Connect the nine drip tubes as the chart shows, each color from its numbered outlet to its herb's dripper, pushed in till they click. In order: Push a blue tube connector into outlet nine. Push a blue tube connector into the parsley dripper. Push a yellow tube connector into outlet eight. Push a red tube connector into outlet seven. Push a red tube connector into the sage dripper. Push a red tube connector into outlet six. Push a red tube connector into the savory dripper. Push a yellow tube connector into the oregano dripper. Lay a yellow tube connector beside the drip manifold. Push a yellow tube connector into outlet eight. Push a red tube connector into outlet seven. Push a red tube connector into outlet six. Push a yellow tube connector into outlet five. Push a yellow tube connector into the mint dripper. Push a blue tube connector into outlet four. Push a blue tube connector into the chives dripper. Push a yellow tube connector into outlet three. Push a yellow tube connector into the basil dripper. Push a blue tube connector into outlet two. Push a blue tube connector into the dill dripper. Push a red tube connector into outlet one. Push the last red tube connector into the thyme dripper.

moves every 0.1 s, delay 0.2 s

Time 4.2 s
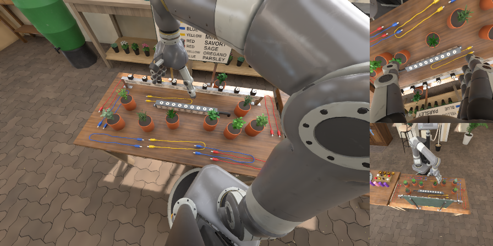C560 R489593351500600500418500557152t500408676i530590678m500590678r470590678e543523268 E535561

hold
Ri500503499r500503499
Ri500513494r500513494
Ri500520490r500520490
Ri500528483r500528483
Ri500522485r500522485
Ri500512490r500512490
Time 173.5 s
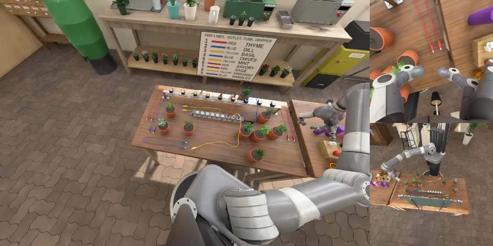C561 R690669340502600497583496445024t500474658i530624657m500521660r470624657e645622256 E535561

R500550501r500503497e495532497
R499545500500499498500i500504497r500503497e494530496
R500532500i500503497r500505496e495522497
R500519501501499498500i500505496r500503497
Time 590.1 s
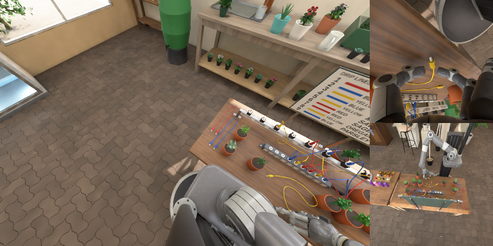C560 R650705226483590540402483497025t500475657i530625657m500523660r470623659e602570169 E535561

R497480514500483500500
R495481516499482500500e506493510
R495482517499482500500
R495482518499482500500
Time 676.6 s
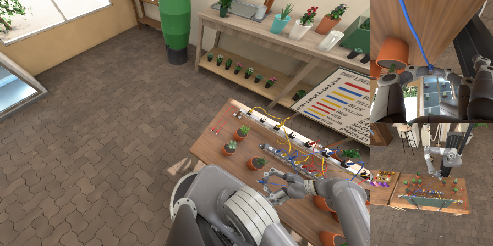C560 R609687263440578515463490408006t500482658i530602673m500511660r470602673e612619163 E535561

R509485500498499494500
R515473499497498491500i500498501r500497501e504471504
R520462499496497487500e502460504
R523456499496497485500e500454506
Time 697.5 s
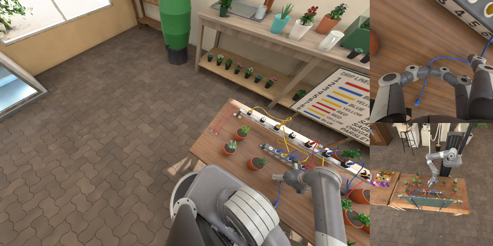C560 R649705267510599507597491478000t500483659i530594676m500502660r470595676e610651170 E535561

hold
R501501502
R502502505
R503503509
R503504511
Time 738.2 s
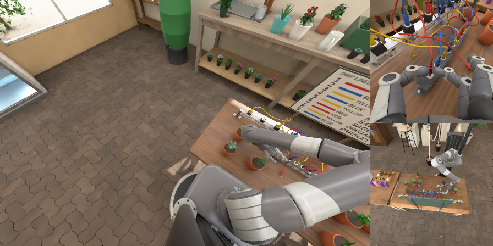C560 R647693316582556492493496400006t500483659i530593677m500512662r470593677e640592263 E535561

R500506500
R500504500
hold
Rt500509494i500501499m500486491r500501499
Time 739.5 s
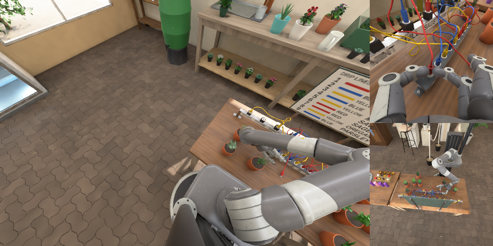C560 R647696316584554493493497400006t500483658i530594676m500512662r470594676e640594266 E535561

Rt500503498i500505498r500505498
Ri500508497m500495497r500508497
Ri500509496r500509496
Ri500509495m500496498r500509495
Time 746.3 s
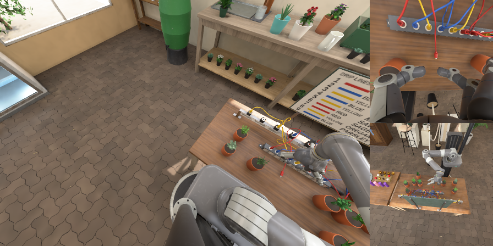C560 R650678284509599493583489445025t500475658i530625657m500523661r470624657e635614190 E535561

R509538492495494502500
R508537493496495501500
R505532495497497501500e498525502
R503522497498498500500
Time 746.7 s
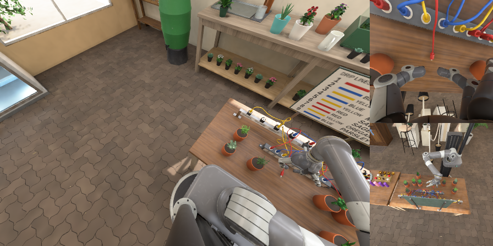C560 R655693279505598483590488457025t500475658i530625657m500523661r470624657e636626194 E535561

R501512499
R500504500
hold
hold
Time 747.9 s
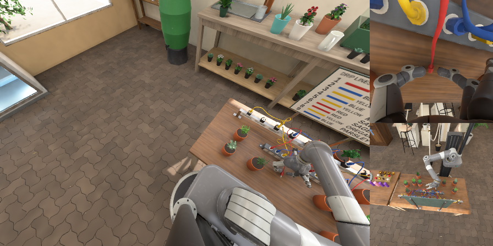C560 R657708278502597478590488457025t500475658i530625657m500523661r470624657e636634197 E535561

R500500500
hold
Rt500504500m500495499
R500500499t500505500
R499499499m500494499
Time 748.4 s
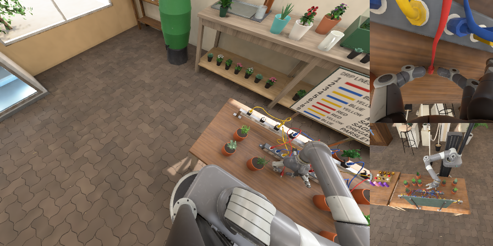C560 R657709278502598478590488457025t500475657i530625657m500523661r470624657e636635197 E535561

R499497499t500503500m500495500
R500493500t500503500m500495500
R500484500t500503500m500496500
R499474501502501499500t500504500m500495500e500485494
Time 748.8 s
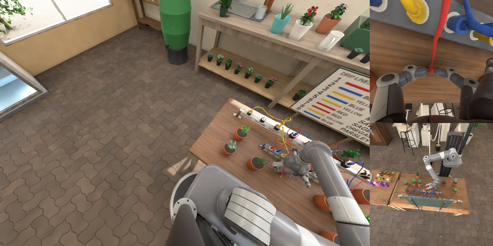C560 R656708278502598478590488457014t500480658i530625657m500516660r470624657e636634196 E535561

R498463501505502498500t500504500m500495500e497482488
R497456502507502498500t500504500m500495500e495478483
R497454502509503497500t500504500m500495500e493479483
R497457503510506496500t500504500e491483481
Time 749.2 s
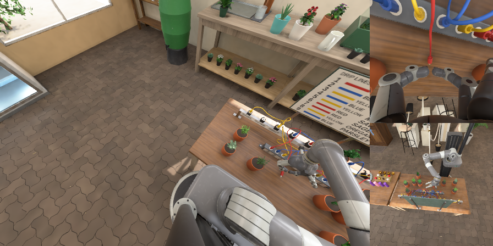C560 R656695278504598483589488455004t500483658i530625657m500511660r470624657e636628194 E535561

R497461503511508495500t500505500e489488480
R496465504512509495500t500505500e489493483
R496467505512510494500t500501499m500497499e489492484
R496468505511510493500t500501498i500495505m500495498r500495504e490492486
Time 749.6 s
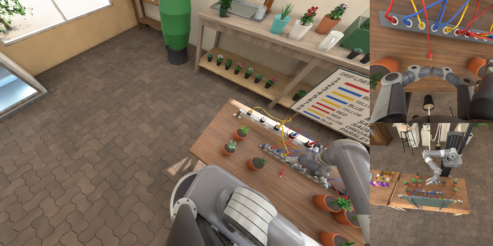C560 R655677280511599498583490445000t500487659i530625657m500508660r470624657e632620185 E535561

R497467504511510492500t500501498i500493506m500495498r500493506e490494487
R496469504511510492500i500493506m500496498r500492506e490493487
R496467506510510492500i500495504r500493505e493487492
R495467508509511492500i500495504r500493505e496484495
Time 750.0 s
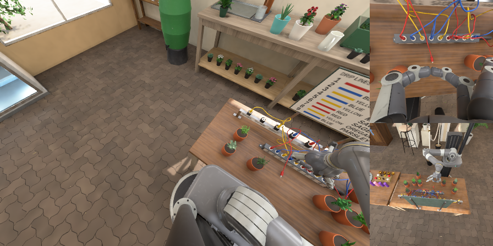C560 R653662282523597512572492431000t500487658i530620661m500507660r470620661e627617179 E535561

R495466511508511492500i500495504e499477500
R495465514507512491500m500497498r500496503e501465504
R494465517507513491500t500501499i500498501e502458511
R494464517506513491500e501453515
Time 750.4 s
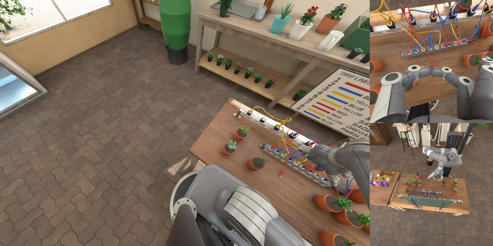C560 R652646286538590520558493419000t500487658i530614666m500507660r470612666e625608176 E535561

R494463517506513490500m500498499e499450519
R494464518505512490500i500498501e496447523
R494464519505512490500e491443527
R494465520504513490500e489443533
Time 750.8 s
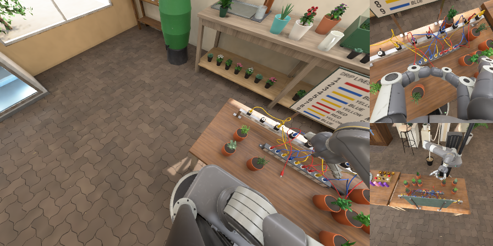C560 R649630294555582518540494408000t500487658i530612666m500507660r470611668e625587183 E535561

R493470525503514491500e494449545
R493475531502514492500e498457557
R493481537501514492500t500501499e495459565
R492485540500514493500e484457569
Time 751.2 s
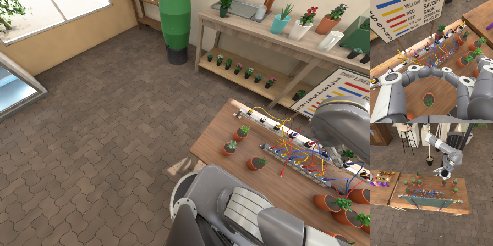C560 R647616304568572509519495402000t500487658i530611668m500507660r470611668e622563198 E535561

R492489539500513494500e476460566
R492491536500512495500e475468559
R493495533500510496500e472474555
R495502531501508496500
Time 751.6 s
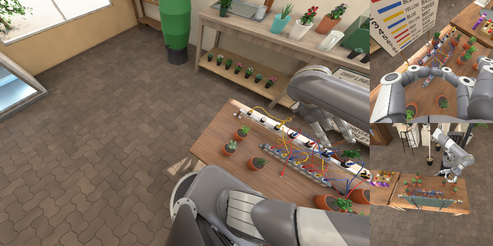C561 R643609322576564492495494400000t500487658i530611668m500507660r470611668e613541234 E535561

R495509530501506496500
R495515529500505497500
R496521530499505498500e501513546
R495527531500505498500m500499499e505519547
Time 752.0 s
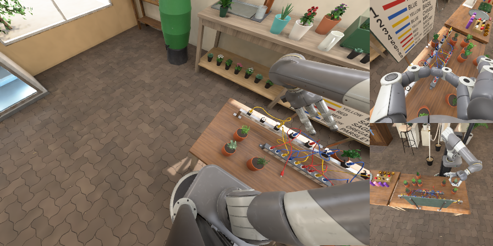C560 R641612334578560484484495401000t500487658i530611668m500507660r470611668e606537251 E535561

R495532533500504497500e504523548
R495534534500504497500e502527550
R495538532500503497500e502530546
R496541526500502498500m500498499e503531539
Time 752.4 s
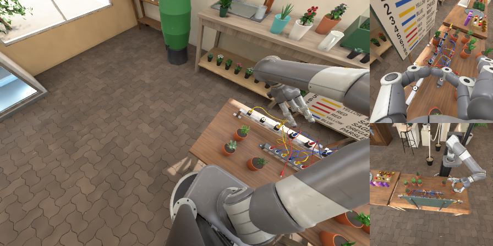C560 R639624348579557477476494403000t500487658i530611668m500507660r470611668e606544273 E535561

R498542519500501498500e504530531
R499542514e505529525
R499544511500499499500e506529521
R500544510e506529519
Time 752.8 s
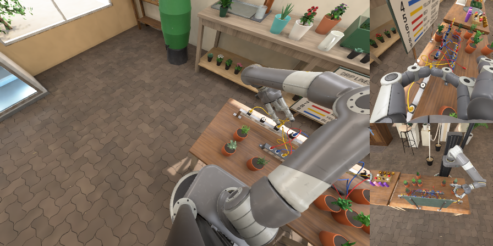C560 R638641359580554473471495404000t500487658i530611668m500507660r470611668e607558291 E535561

R500543508501499499500e506529517
R500542505e507528514
R501539502e506526511
R501534501e505522508
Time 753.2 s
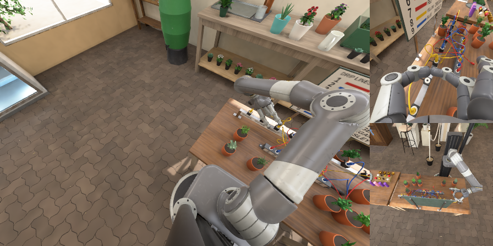C561 R638663363581552473471495404000t500487658i530611668m500507660r470611668e609574302 E535561

R501525500e504516505
R500515500e503510503
R499508500m500497499
Rt500507496i500501500m500489494r500501500
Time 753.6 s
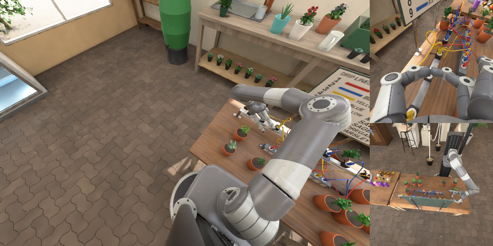C561 R638674363581552473471495404000t500487658i530611668m500507660r470611668e610582305 E535561

Rt500512493i500497502m500481488r500498502
Rt500515491i500493504m500478484r500493504
Ri500493504r500494504
R500496499t500512493i500498502m500482487r500498501
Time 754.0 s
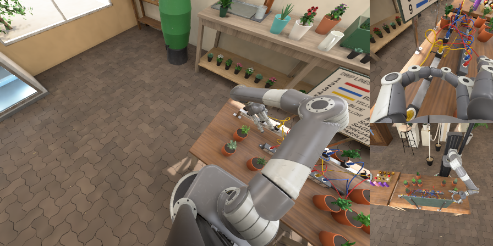C560 R638675363581553474472496404000t500488657i530610668m500505659r470610668e610582305 E535561

R500489498500499501500t500502497i500508495m500495494r500509494
R499478496500498503500t500491500i500516489m500511500r500515490
R499467492501498505500t500486502m500517501r500515489e508474477
R499463485501496507500t500488503i500512490r500512491e513470466
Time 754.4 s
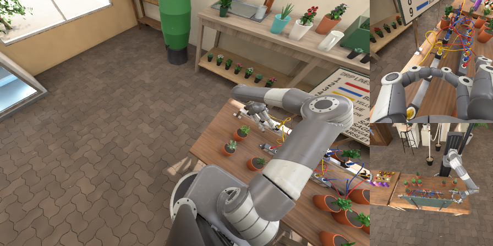C561 R638670362580554475474495404000t500487656i530613667m500507658r470613666e611578302 E535561

R500465475501494509500t500492501e517468454
R500469467501491510500t500497500e514462445
R501474460501489511500e504453438
R501478458500488511500e493450436
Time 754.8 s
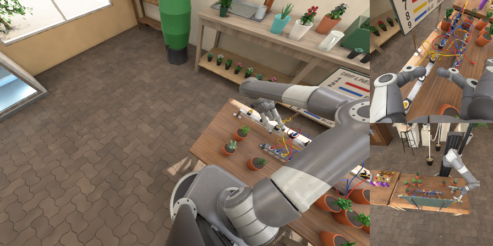C561 R637655353575565484484495401023t500476658i530624658m500522660r470623658e617562283 E535561

R501480460499489511500r500502498e484453438
R501484463499489511500e478459442
R502490466499489511500e478468447
R503496468498489510500e479476452
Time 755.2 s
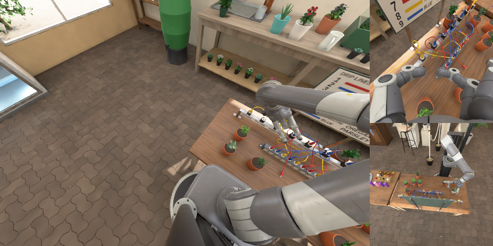C560 R637647338567574496501494400024t500475658i530625657m500523660r470623658e614547262 E535561

R505503469497489511500e481483457
R505508469497488511500e485489460
R505510470497487511500e498499459
R506511470496487510500
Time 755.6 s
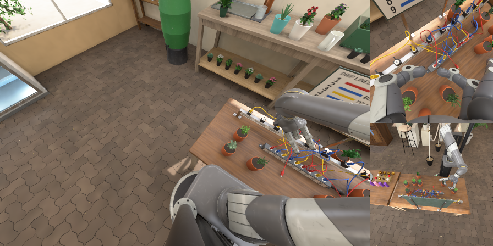C560 R638647324555584504520492402024t500475658i530625657m500523660r470623659e604535241 E535561

R506511470496487510500
R505512470495487510500
R506512470495487509500
R506512471494487509500e516526462
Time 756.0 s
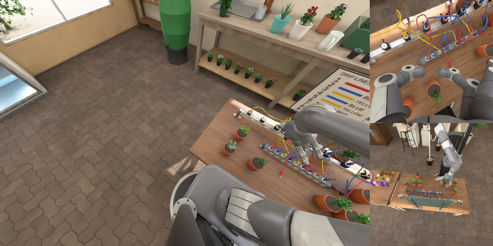C560 R640652311540591509540491409024t500475658i530625657m500523660r470623659e606537222 E535561

R506513473493487509500
R507516475493487508500
R509520479493488508500
R511522482492488508500
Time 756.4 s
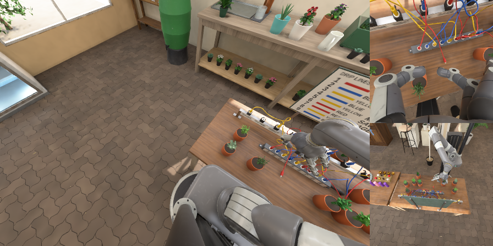C560 R643659297525597507561490422024t500475658i530625657m500523660r470623659e614551203 E535561

R511524483491488508500
R511524484491488507500e519524500
R511523484491488506500e518523501
R512524484491488505500
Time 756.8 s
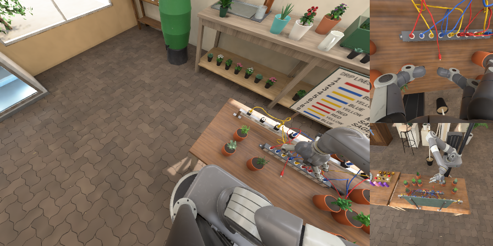C560 R647669289512599498576489436024t500475658i530625657m500523660r470623659e622562201 E535561

R511526485491490505500
R510529486491491504500
R510534488493493503500e516522510
R509538491494496503500e518528510
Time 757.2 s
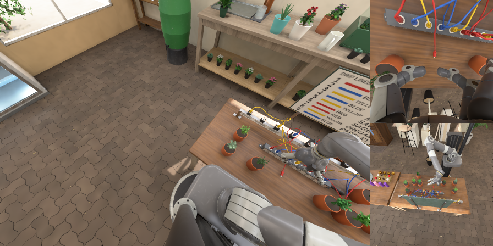C560 R652679283506599488586489450024t500475658i530625657m500523660r470623659e628568203 E535561

R508538493495497502500e517528511
R507536496496498501500e514525510
R504528497e509519507
R501517498499500500500e505512504
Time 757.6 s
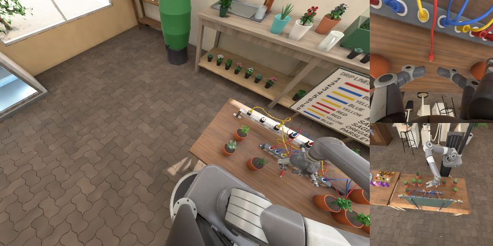C560 R655696279502598479589489457024t500475658i530625657m500523660r470623659e635580207 E535561

R501507499
hold
hold
R499500500
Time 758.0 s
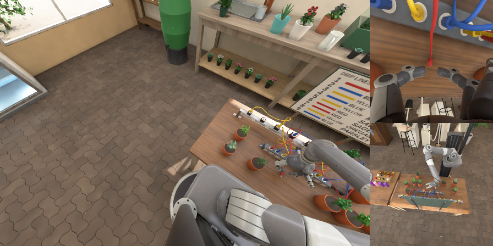C560 R656702278502597478590488457024t500475658i530625657m500523660r470623659e638585209 E535561

hold
R500504500
R500509500
R500513500
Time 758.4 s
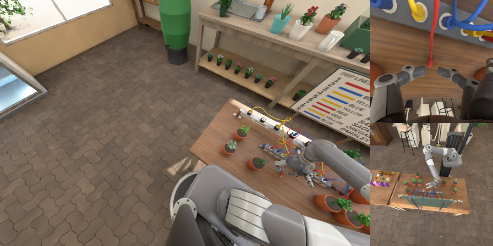C560 R656702278502597478590488457024t500475658i530625657m500523660r470623659e638585209 E535561

R500515500
R500512500
R500507499
hold
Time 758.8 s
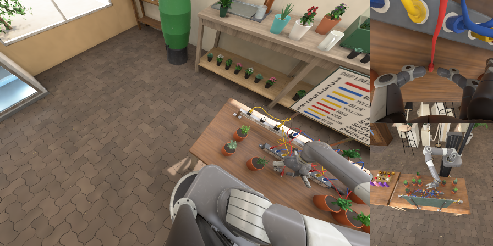C560 R656708278502597478590488457024t500475658i530625657m500523660r470623659e639589211 E535561

hold
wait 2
Rt500504500m500497500r500502498
Rt500505500m500495500
Rt500505500
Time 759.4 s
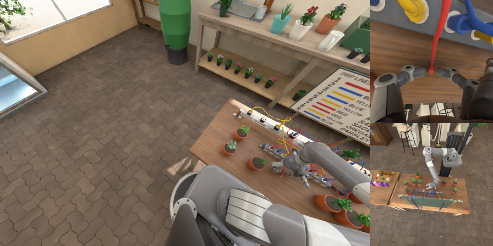C560 R656709278502597478590488457024t500475658i530625657m500523660r470623659e640590210 E535561

Rt500504500m500495500
Rt500503500m500495500
Rt500503500m500495500
Rt500504500m500495500
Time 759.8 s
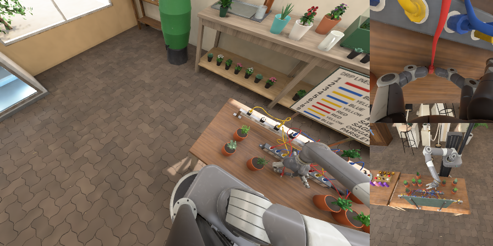C560 R656709278502597478590488457013t500481658i530625657m500517660r470622660e640590210 E535561

Rt500504500m500495500
Rt500504500m500498500
Rt500503497i500498502m500493496r500501499
Rt500507494i500494505m500485490r500498502
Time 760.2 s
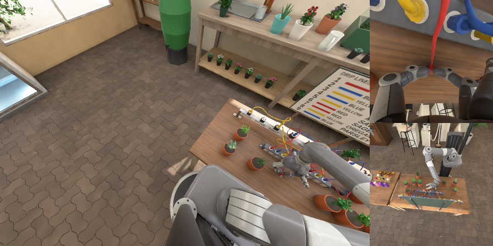C560 R656709278502597478590488457007t500483659i530625657m500513661r470622660e640590210 E535561

Rt500512491i500493506m500478485r500494505
Ri500492506r500492506
R500498500t500515491i500492506m500477485r500492506
R500494500i500492506r500494504e499499498
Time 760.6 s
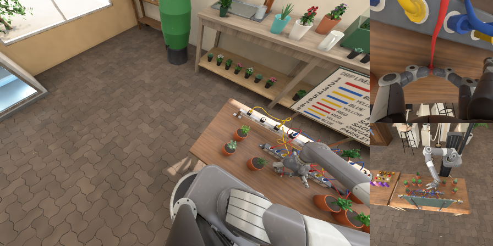C560 R656709278502597478590488457006t500483658i530620661m500513660r470619662e640590210 E535561

R500486500i500492505r500498501e497493495
R499478500502500499500i500492505m500477485e493485493
R498466502504501498500t500516490i500492505m500476485r500502498e488477486
R498458502506502498500i500492505m500476484e483474480
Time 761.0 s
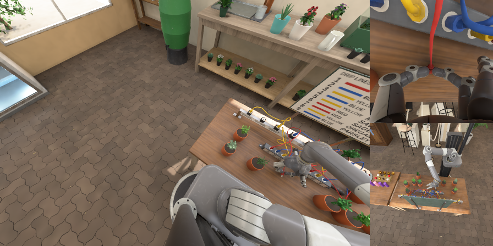C560 R656705278503598478589488457006t500483659i530609668m500512660r470605672e638586208 E535561

R497455502508503498500i500492505e479474476
R497457502510505497500t500516489i500493504e477476473
R497461503511507496500e476479473
R497465503511508495500e476482475
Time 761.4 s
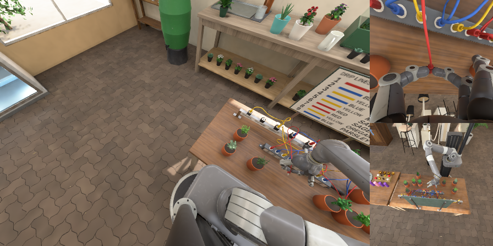C560 R655689279506599487588489453006t500483659i530601673m500512660r470602674e632577201 E535561

R496468504511509494500e476484476
R496468504511510494500e476485478
R496469504511510493500e475486480
R497469504510509492500e474486482
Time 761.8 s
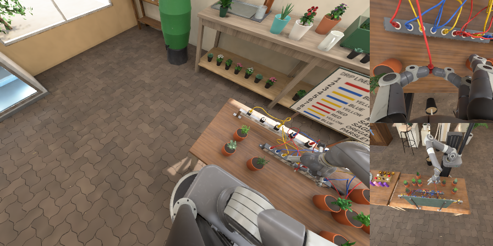C560 R654671281515599504579491440006t500483659i530597676m500512660r470602674e618567188 E535561

R496468505510509492500e474485485
R496468506510510492500e475484488
R495468509509511492500e476481495
R495467512508511492500e477477502
